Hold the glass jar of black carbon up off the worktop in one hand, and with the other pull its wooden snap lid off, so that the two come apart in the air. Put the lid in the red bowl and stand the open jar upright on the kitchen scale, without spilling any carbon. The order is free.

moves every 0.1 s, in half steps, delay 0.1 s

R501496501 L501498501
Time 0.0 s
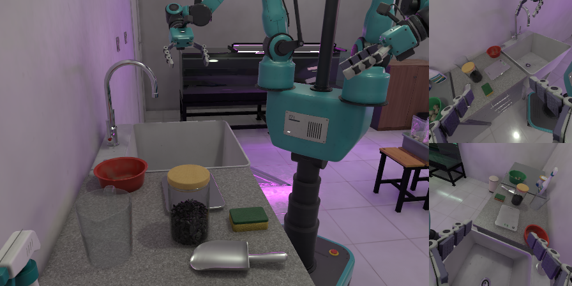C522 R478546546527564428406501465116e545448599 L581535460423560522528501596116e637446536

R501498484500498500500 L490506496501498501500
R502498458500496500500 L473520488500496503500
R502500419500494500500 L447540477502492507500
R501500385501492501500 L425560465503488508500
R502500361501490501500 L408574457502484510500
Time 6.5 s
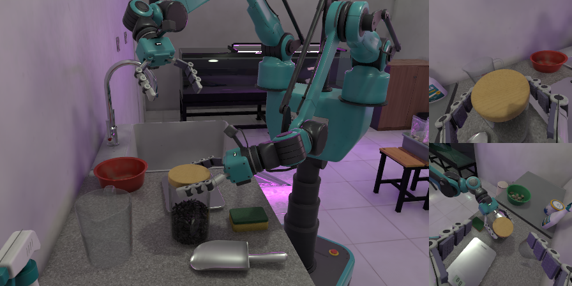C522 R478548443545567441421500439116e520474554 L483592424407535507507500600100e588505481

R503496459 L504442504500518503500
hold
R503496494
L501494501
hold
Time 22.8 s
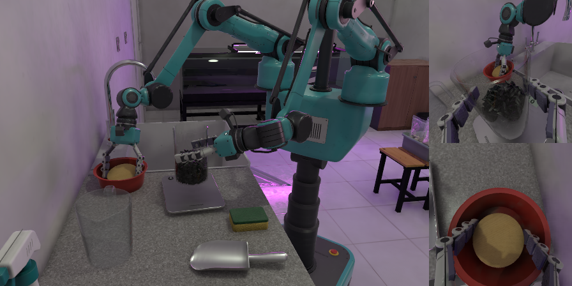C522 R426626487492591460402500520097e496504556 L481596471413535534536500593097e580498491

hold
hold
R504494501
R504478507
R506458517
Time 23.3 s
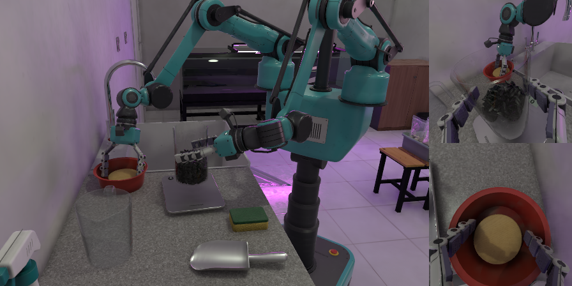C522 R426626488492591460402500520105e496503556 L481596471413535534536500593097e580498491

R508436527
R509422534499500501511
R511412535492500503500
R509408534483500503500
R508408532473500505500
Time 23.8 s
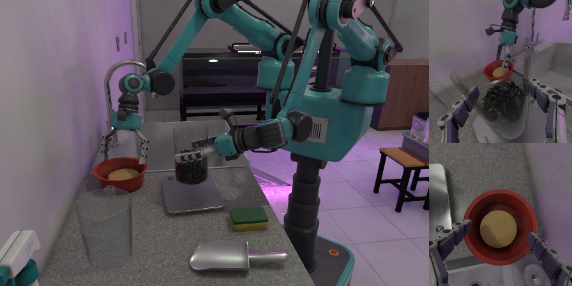C522 R427612493491590458402500520116e500491561 L481596471413535534536500593097e580498491

R508410529465500508500
R508414529459500508500
R509418525458500510500
R508430521463500507500
R506444517470500505500
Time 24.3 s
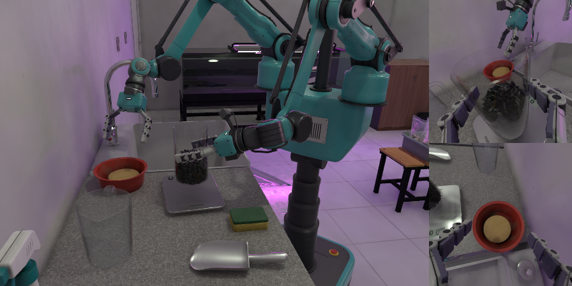C522 R428596499487577437402500520116e503480571 L481596471413535534536500593097e580498491

R505464510480500503500
hold
hold
hold
hold
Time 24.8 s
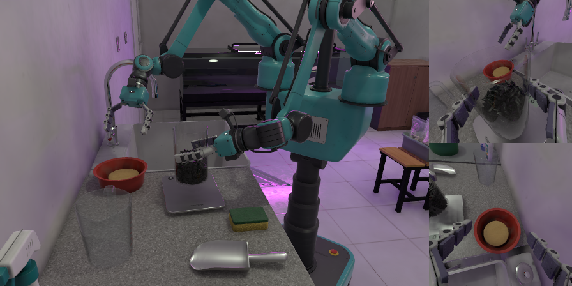C522 R428592500486571431402500520116e503478573 L481596471413535534536500593097e580498491

L504510504
L503530508
L503546508
L503550506
L504544504
L504534501
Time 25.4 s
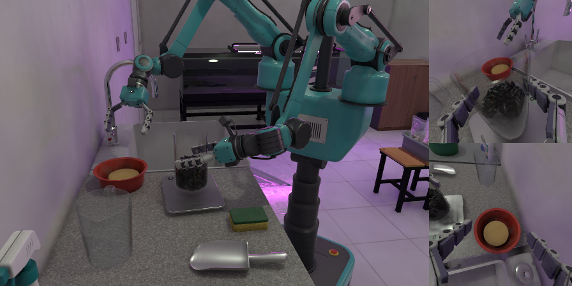C522 R428592500486571431402500520116e503478573 L481602472412534534536500593097e578504490

L504518501
hold
hold
hold
hold
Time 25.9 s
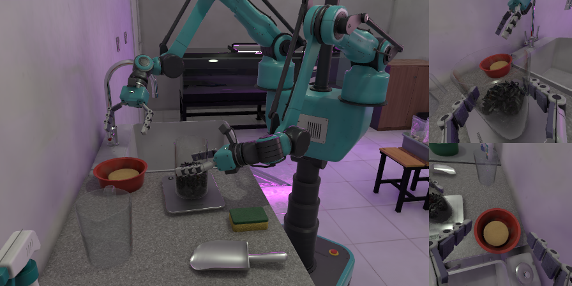C522 R428592500486571431402500520116e503478573 L481607472412534534536500593098e577508489

L503494500500500500500
hold
hold
hold
hold
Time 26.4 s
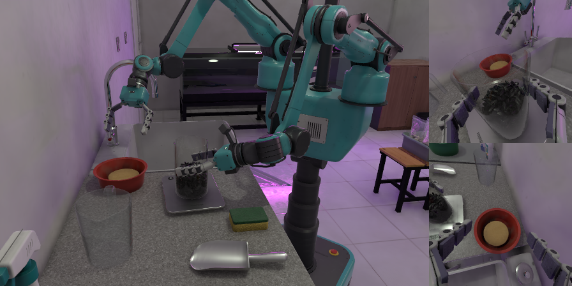C522 R428592500486571431402500520116e503479573 L481607472412534534536500593097e577508489

hold
L504494501
hold
L504496501500500500518
hold
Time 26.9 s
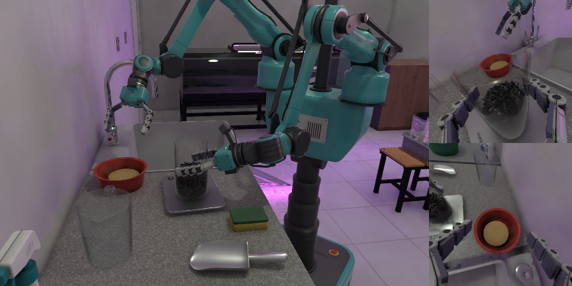C522 R428592500486571431402500520116e503478573 L481607472412534534536500593097e577508489

hold
hold
hold
hold
L506496500
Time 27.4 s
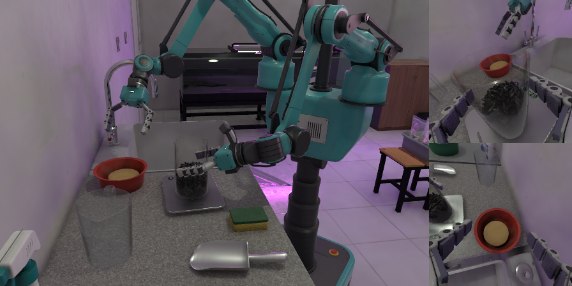C522 R428592500486571431402500520116e503479573 L481607473412534534536500593116e577508489

L521488492
L541476486
L560464477
R503494500 L571452474
L577444471
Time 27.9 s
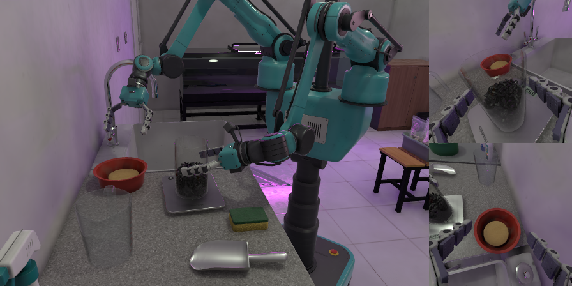C522 R428592500486571431402500520116e503479573 L486604471412534534536500593116e579505488

L576434472
L576420472
L571406474
L569396474
L563394477
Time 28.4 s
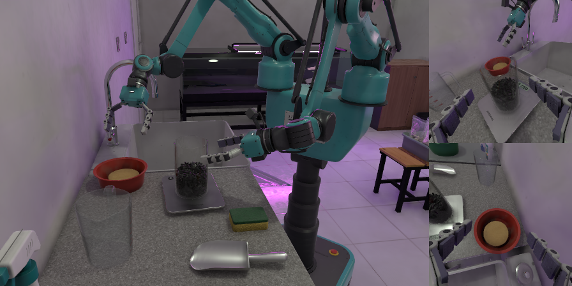C522 R428592500486571431402500520116e503479573 L501590465412535534536500593116e592489487

L553410481
L539430488
L524456492
hold
hold
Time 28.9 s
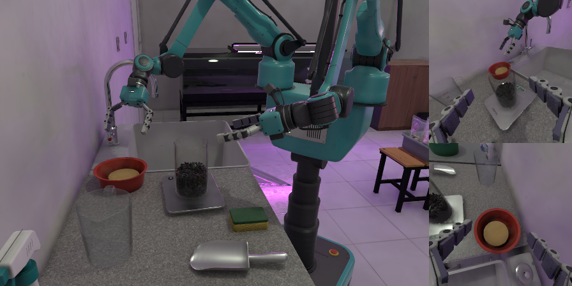C522 R428592500486571431402500520116e503479573 L509576462413535534536500593116e599479490

hold
hold
hold
hold
hold
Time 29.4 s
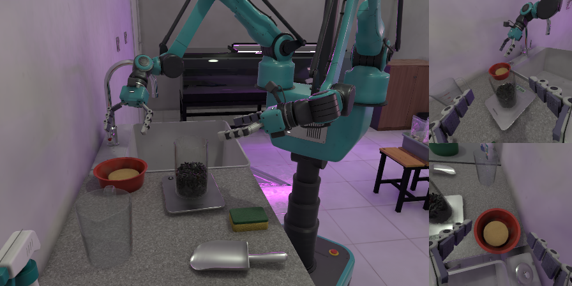C522 R428592500486571431402500520116e503479573 L509575461412534534536500593116e599479491

hold
hold
hold
hold
hold
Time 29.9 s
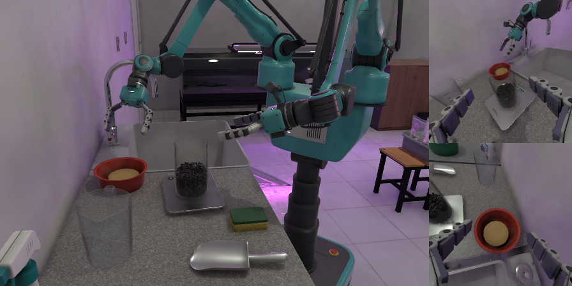C522 R428592500486571431402500520116e503479573 L509575461412534534536500593116e599479491

done
